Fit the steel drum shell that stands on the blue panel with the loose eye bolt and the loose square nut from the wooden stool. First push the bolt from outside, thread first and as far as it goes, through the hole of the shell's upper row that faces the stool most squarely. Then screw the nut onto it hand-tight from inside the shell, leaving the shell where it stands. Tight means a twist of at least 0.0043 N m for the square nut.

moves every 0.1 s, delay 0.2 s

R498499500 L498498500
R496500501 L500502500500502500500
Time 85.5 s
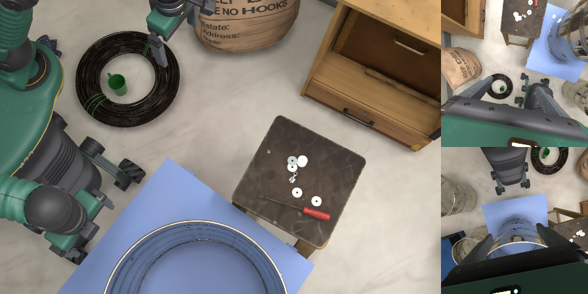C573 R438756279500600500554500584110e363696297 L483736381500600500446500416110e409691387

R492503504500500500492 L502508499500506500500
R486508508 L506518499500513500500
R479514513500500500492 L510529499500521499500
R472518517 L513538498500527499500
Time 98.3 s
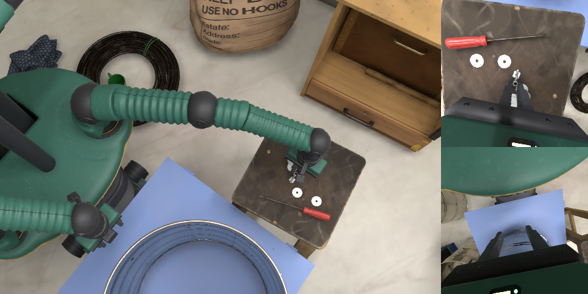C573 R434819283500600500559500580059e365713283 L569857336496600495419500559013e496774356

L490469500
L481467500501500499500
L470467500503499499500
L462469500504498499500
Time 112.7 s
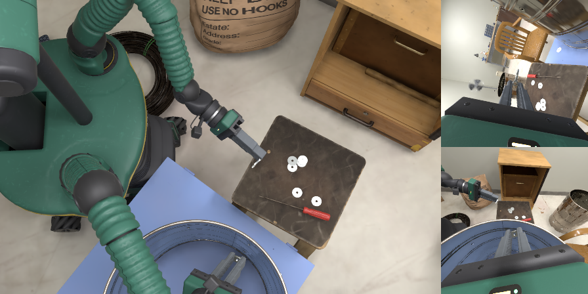C573 R518773264545568559589475461016e448723291 L537806331575529441472595511013e461729419

R496528497508500495500 L509496451496506488500e527532474
R496523498506500495500 L508496453496505488500e523532474
R497515499504500496500 L507496458497505490500e518530476
R498507500502500498500 L505496466497504492500e513525479
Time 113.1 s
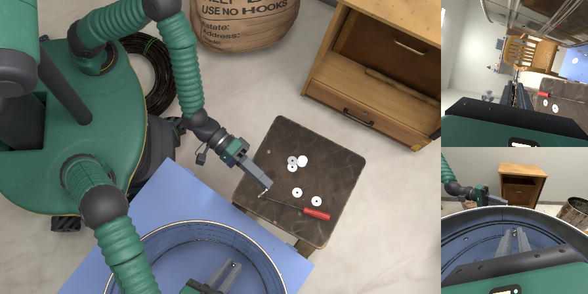C573 R517787262551555567586472458016e451728285 L542805310574513434489599507013e474742409

R498502501 L503497477498503494500e509519485
L501498487499502496500
L500499495
L500498499
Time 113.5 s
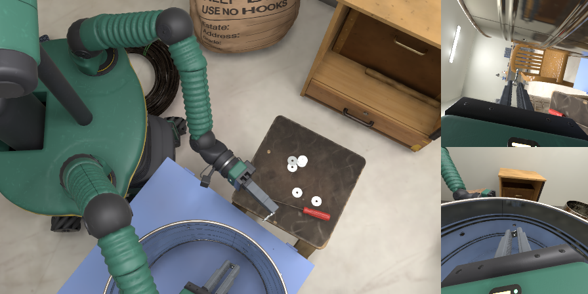C573 R516792261553550569585470457016e452729282 L544804295571502429501600503013e479752401

hold
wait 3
R499498502 L499498502
R499498503
hold
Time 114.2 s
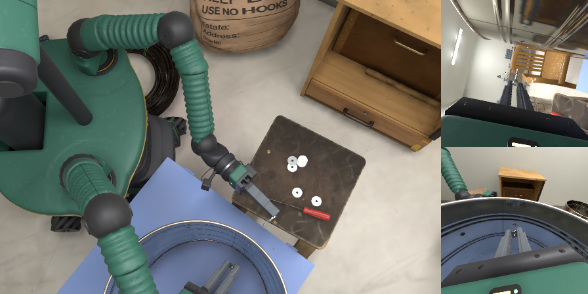C573 R516792261552550569585470457016e452729282 L545804294570500429502600503013e480753400

hold
hold
R500500501499499495500
R501501501498498490500
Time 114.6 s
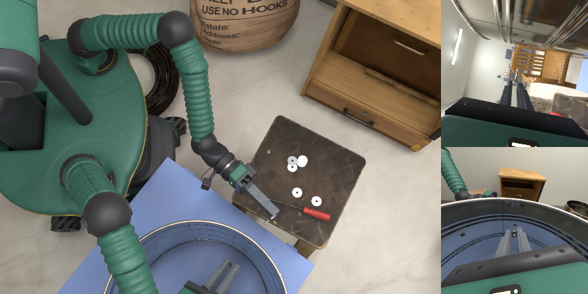C573 R516792262552550569585470457016e452729283 L545804294570500429502600503013e480753400

R503504502495496483500
R504507502493494476500
R504508503492493472500 L499499501
R504508503492492471500
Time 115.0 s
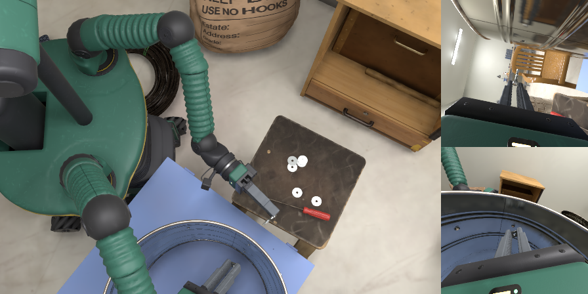C573 R517794262559542569578448464016e451730280 L545804294570500429502600503013e480753400

R504508503491492470500e507516483
R503509503491492470500
R503509503492492470500e503521477
R503508503492492470500e498523473
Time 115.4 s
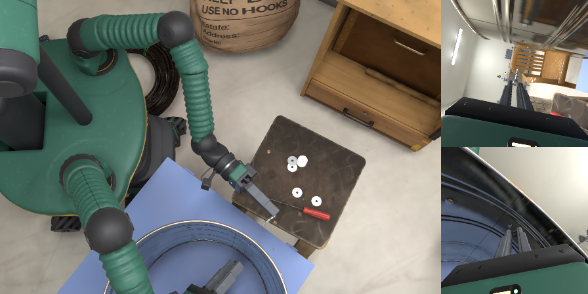C573 R519798263565526571555419479016e452734275 L545804294570501429502600503013e480753400

R502508503492493471500e492524471
R501507504492494473500e489525472
R500505503494495479500e493521479
R500502502496497487500e499515488
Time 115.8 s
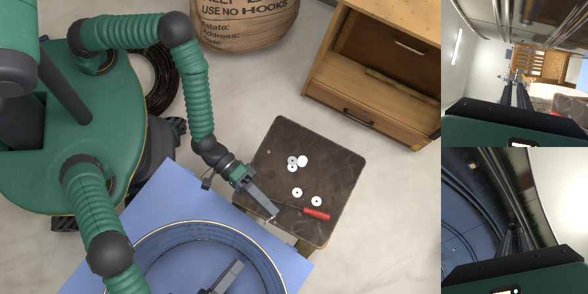C573 R521802264564506577517402494016e451743265 L545804294570501429502600503013e480753400

R500500502498498494500
hold
R499498501
hold
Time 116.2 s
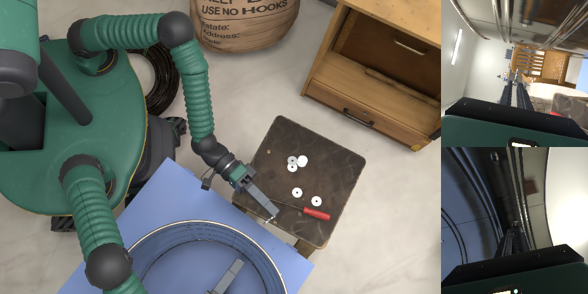C573 R521804264561500580500400499016e450750259 L545804294570500429502600503013e480753400

L498498500
L494498494
L489498487
L484498480
L482498477
L484498481
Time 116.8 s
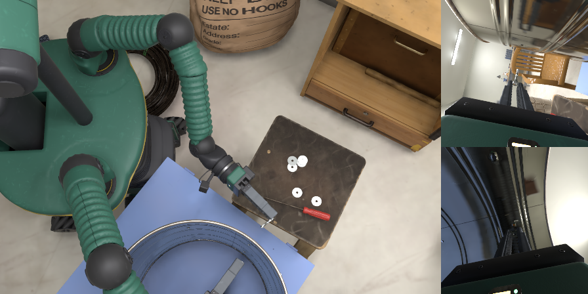C573 R521804265561500580500400499016e450750259 L542804291570500429502600503013e479753398

L488498487
L493498493
L496498496
L496498497
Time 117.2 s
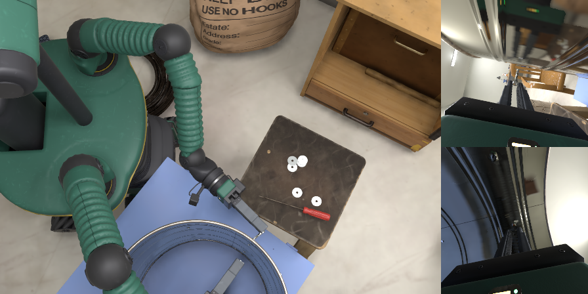C573 R521804264561500580500400499016e450750259 L536804283570500429502600503013e477754392

hold
L498498500
hold
hold
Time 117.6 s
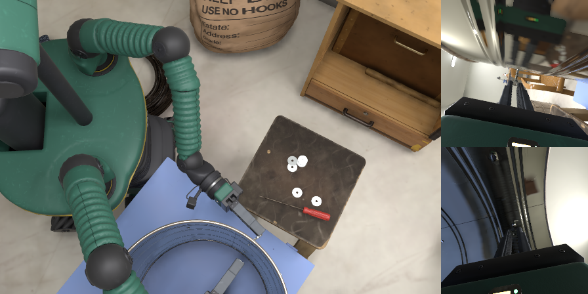C573 R521804264561500580500400499016e450750259 L535804281570500429502600503013e477754390

L496498500
L493498499
L491498500
L491498501e501502500
L492498498
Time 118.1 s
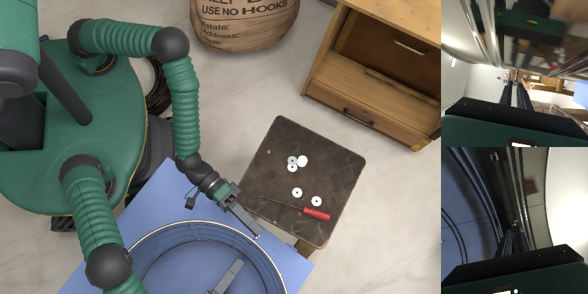C573 R521804264561500580500400499016e450750259 L534804281570500429502600503013e477754390

L493499495
L493498494
L494498495
L496498496
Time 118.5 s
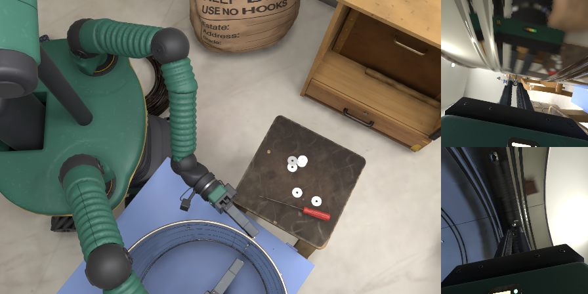C573 R521804264561500580500400499016e450750259 L531804280570500429502600503013e477754389

L497498497
hold
hold
hold
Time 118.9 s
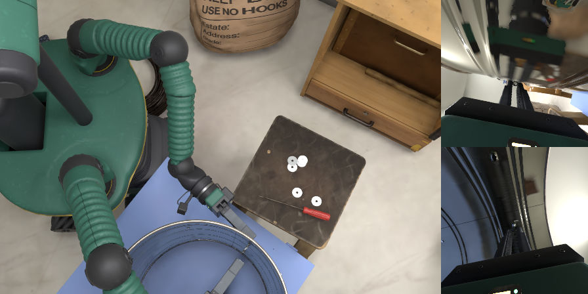C573 R521804264561500580500400499016e450750259 L529804278570501429502600503013e476754387

hold
L498498500
hold
L498498499
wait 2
R499499504 L498498500
R499499508
R500498511
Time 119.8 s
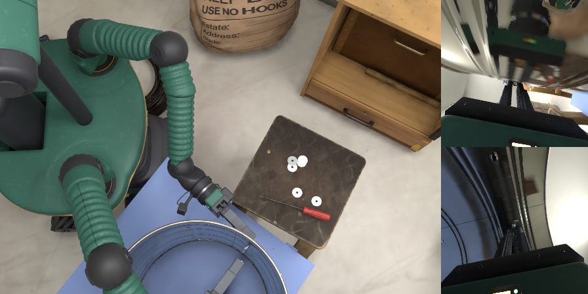C573 R521804265561500580500400499016e450750259 L529804278570501429502600503013e476754387

R500497512
R501498510
R501498506
R501498503
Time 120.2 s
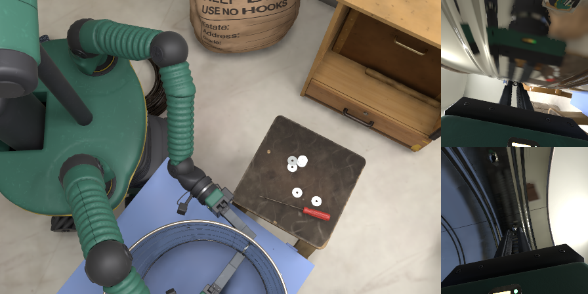C573 R522804269561500579500400499016e450748261 L529804278570500429502600503013e476754387

R500498502
R500498502
hold
hold
R500498502514500518500
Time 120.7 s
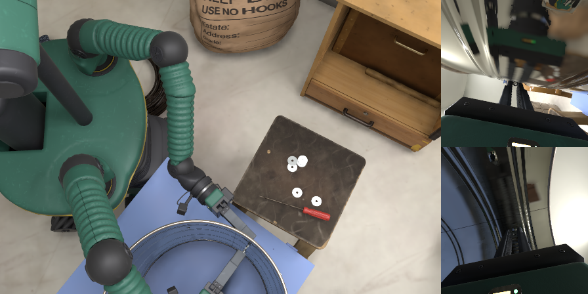C573 R522804270561500580501400500016e450747261 L529804278570500429502600503013e476754387

R500498502528500537500
R500497502534500545500
R500498502534500546500
R500498502535500546500e499501498
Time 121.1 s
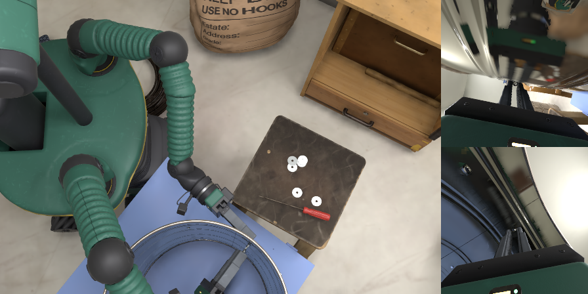C573 R522804270561500579533409474016e451747262 L529804278571501429502600503013e476754387

R500498502535500546500
R500498502535500546500
R500498502535500546500
R500498502535500546500e499503498
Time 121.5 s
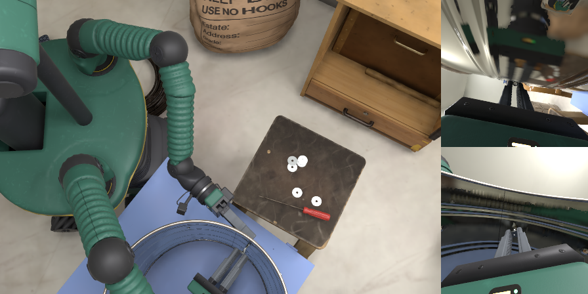C573 R522803270561500579576471442016e451747262 L529804278570501429502600503013e476754387

R500498502535500546500
R500498502535500546500
R500498502535500546500
R500498502535500545500e498503496
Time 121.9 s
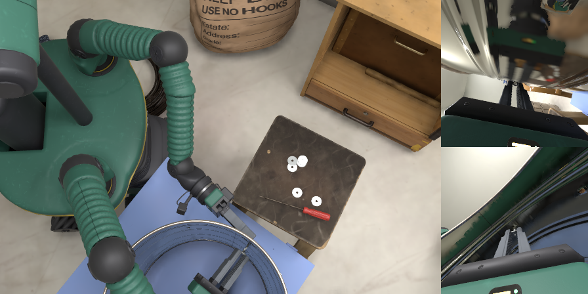C573 R523804270561501579567553448016e452747262 L529804278570500429502600503013e476754387

R500498503535500545500
R499498502535500546500
R499499503535500546500
R499498503535500545500
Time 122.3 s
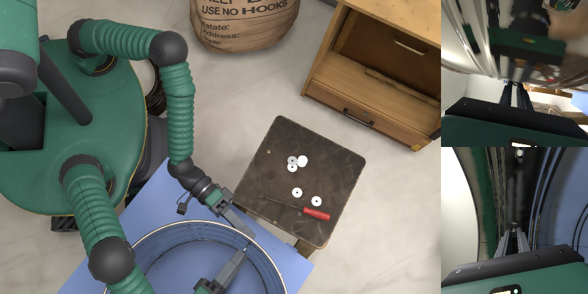C573 R523804269561501579513598489016e452747262 L529804278570500429502600503013e476754387

R499498503533500542500
R499498502521499527500
R500498502508499510500
hold
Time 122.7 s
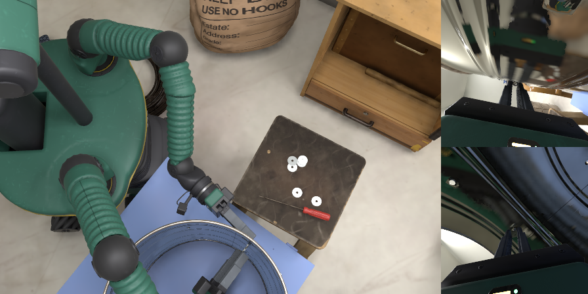C573 R523804270561501579455582535016e453747263 L529804278570500429502600503013e476754387

hold
R498497501
R497497499
hold
hold
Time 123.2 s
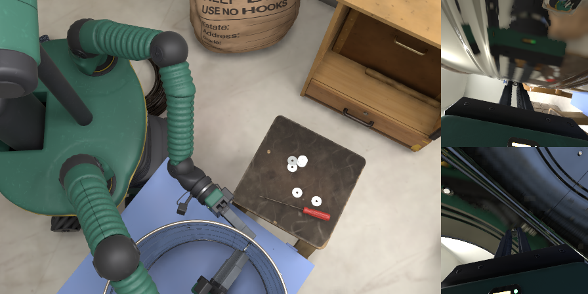C573 R523804270561501579451579537016e454747263 L529804278570500429502600503013e476754387

R497497500501500499516
R497498500499500496500
R498498500486499481500
R500498501473499464500
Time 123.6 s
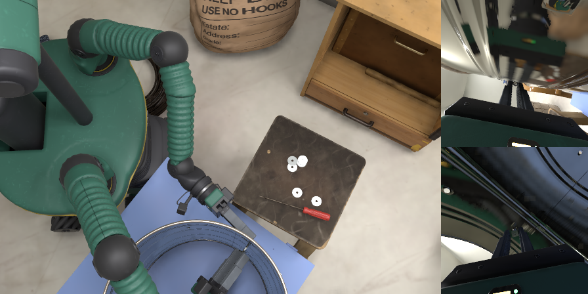C573 R522804269561500579452579537030e454747263 L529804278570500429502600503013e476754387

R500498501466500455500
R499499501465500453500
R499498501465500453500
R499498500466500453500
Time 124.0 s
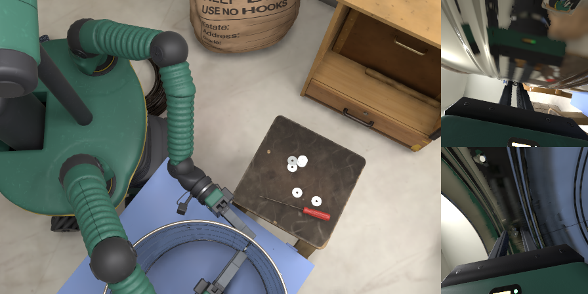C573 R523804269561500579500600500032e452747262 L529804278570500429502600503013e476754387

R499498500465500454500
R499499501465500454500
R499498501465500453500
R499498500465500453500
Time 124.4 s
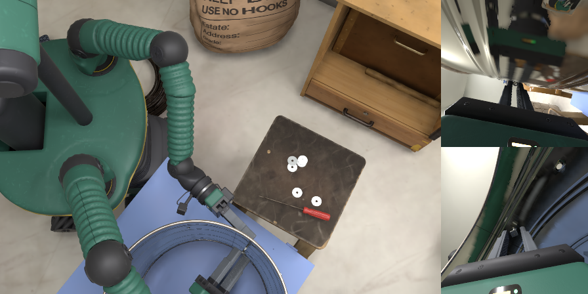C573 R522804269561500579560566454032e450748261 L529804278570500429502600503013e476754387

R499498501465500454500
R499498501465500454500
R499498501465500454500
R499498501465499454500
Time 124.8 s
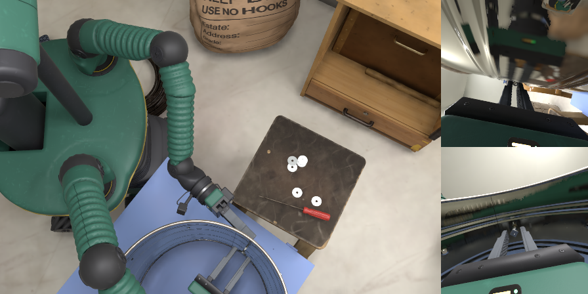C573 R523804270561500579578486440032e447748259 L529804278570500429502600503013e476754387

R499499501465499453500
R499498500465500453500
R499498500465500454500
R499498500465500454500
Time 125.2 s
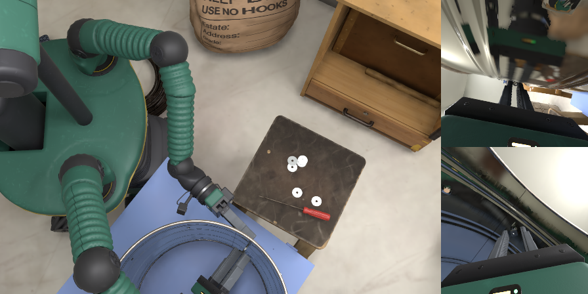C573 R523804270561500579543416467032e444748257 L529804278570500429502600503013e476754387

R499499501465500454500
R499499501465500454500
R499498501465499453500
R499498500467500457468e496504496
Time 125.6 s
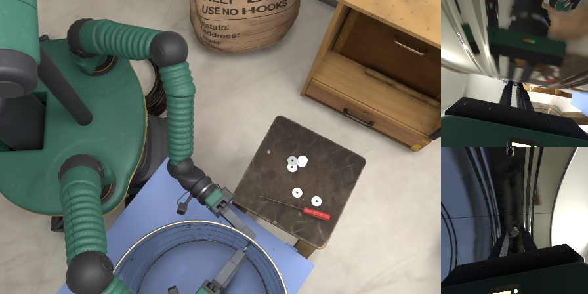C573 R523804270561500579478404517032e440749255 L529804278570500429502600503013e476754387

R499498500479500473500
R499498501492500490500
hold
hold
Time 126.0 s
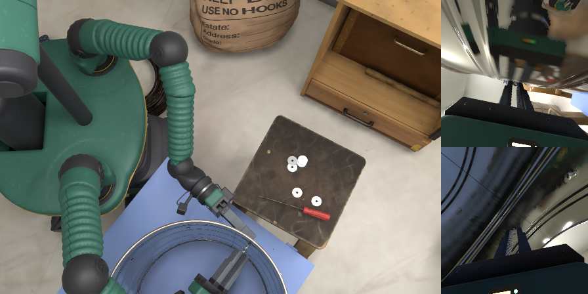C573 R523804270561500579437439548015e438750254 L529804278570500429502600503013e476754387

hold
R499499501515500519500
R499499501529500538500
R499498501534500546500
R499498501534500546500
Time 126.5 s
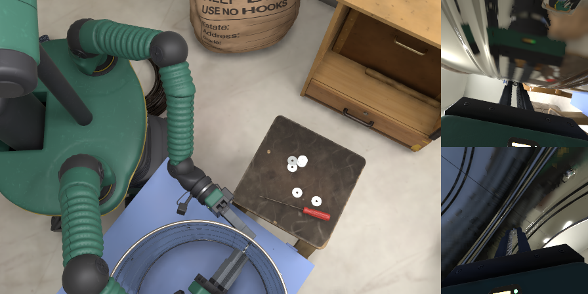C573 R523804270561500579444429543015e438750254 L529804278570500429502600503013e476754387

R499498501535500546500
R499498501536500546500
R499498501535500546500
R499498501535500546500
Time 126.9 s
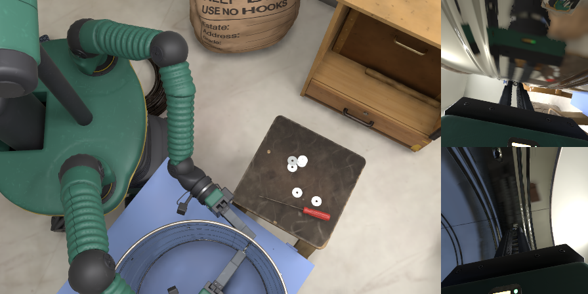C573 R523804270561500579506400496015e442749256 L529804278570500429502600503013e476754387

R499498501535500546500
R499498501535500546500
R500498501535501546500
R500498501535501546500
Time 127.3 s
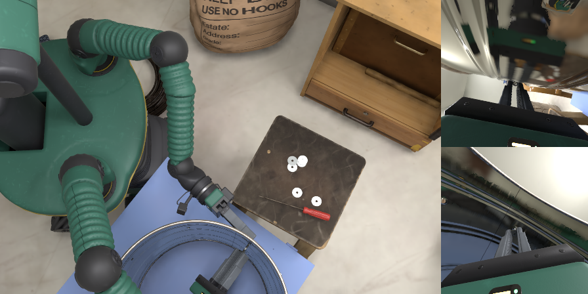C573 R523804270561500580564440452015e445748258 L529804278570500429502600503013e476754387

R500498501535501546500
R500498501535500546500
R500498501535500546500
R500498501534501546500
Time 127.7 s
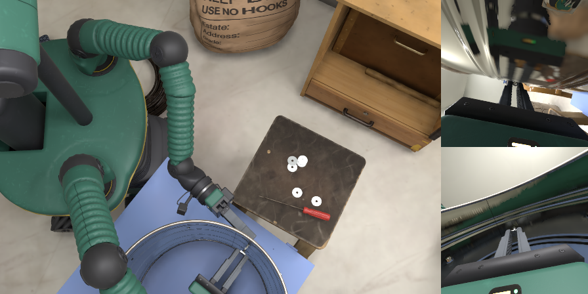C573 R522804270561500580578521441015e448748259 L529804278570500429502600503013e476754387

R500498501534501546500
R500498501535501546500
R500498501535500547500
R500498501534500547500
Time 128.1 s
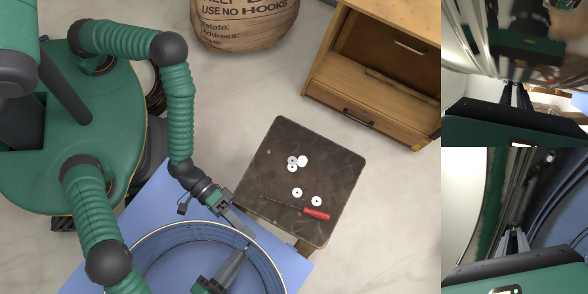C573 R523804270561500580539587471015e450748261 L529804278570500429502600503013e476754387

R500498501534500546500
R500498501532501543517
R500499501520501528500
hold
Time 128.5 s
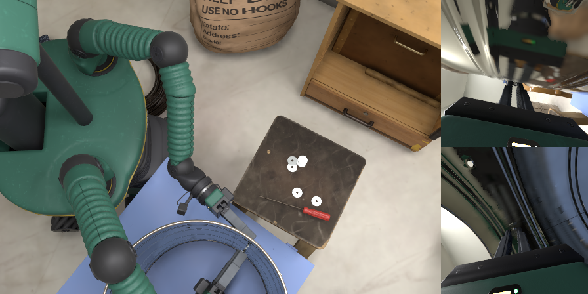C573 R523804270560500580473594521015e452748262 L529804278570500429502600502013e476754387

R499498501501500501500
R499498501498500497500
R499498501486500481500
R499498500472500463500
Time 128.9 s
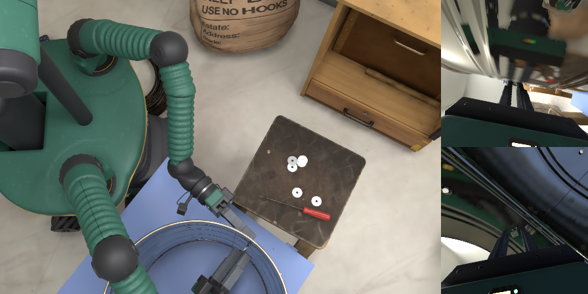C573 R523804270561500579451579537032e453747263 L529804278570500429502600503013e476754387

R498498500466500455500
R498498501465500454500
R499498501465500454500e498502497
R499498501465500453500
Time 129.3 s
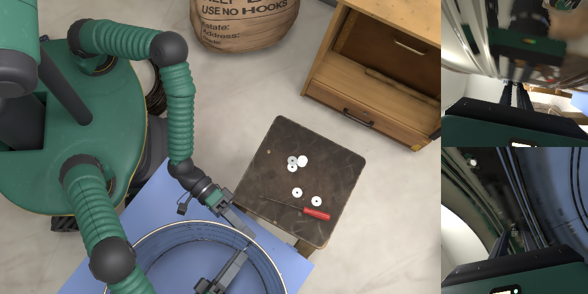C573 R523804270561500579491599507032e452747262 L529804278570500429502600503013e476754387

R499499501465500453500
R499499500465500454500
R499498500465500454500
R499498501465500453500
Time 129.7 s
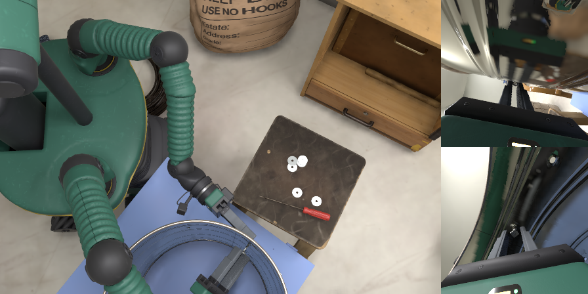C573 R523804270561500579554573459032e450747261 L529804278570500429502600503013e476754387

R499498501465500453500
R499498501465500454500
R499498500465500454500
R499498500465499454500
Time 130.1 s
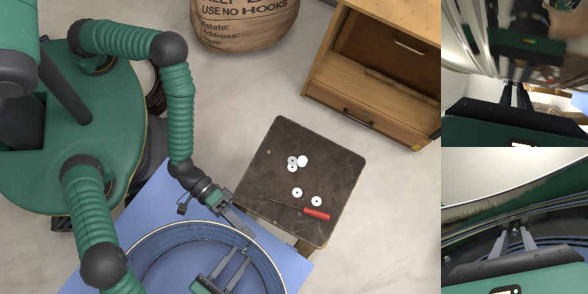C573 R523804270561500579579496439032e447748259 L529804278570500429502600503013e476754387

R499498500465500454500
R499498501465500453500
R498498501465500454500
R499499500465500454500
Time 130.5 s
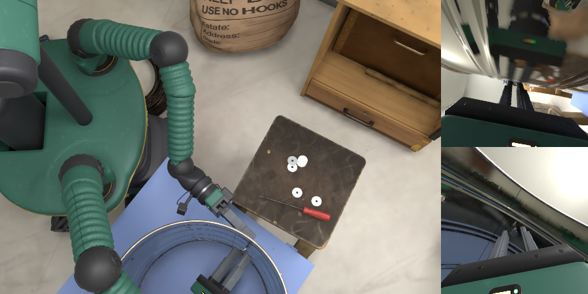C573 R523804270561500579550422461032e444748257 L529804278570500429502600503013e476754387

R499499501465500454500
R499498501465500454500e496503496
R499497501465500454500
R499498500467500457468
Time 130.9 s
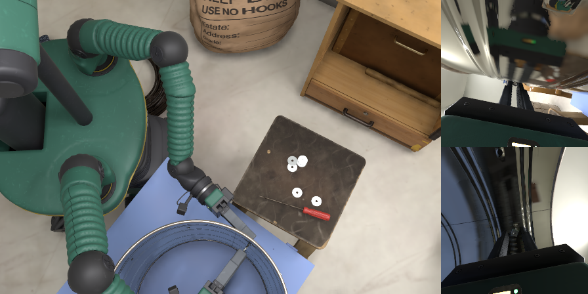C573 R523804270561500579486402510032e440749255 L529804278570500429502600503013e476754387

R499498500479500472500
hold
R499499501498500499500
hold
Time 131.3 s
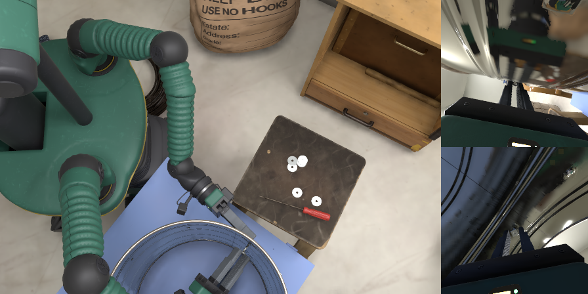C573 R523804270561499579438437547017e438750254 L529804278570500429502600503013e476754387

hold
R499499501515500519500
R499499501529500538500
R499499501534499546500
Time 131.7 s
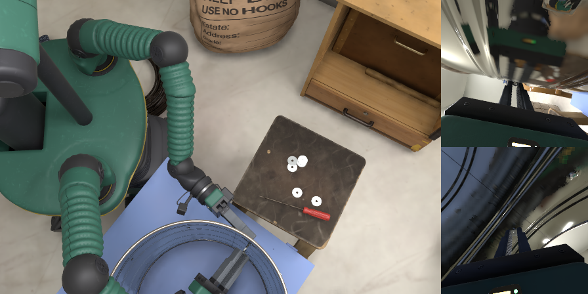C573 R523804270561500579437439548016e438750254 L529804278570500429502600503013e476754387

R499499501535499547500
R498499501535500547500
R498498501535500546500
R499498501535500546500
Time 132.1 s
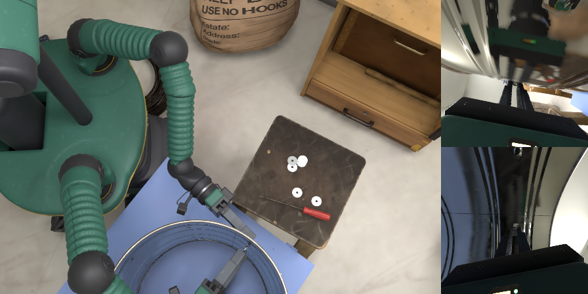C573 R523804270561500579488401509016e441749255 L529804278570500429502600503013e476754387

R499498501535499546500
R499497501535500546500
R499497501535500546500
R499497501535500546500
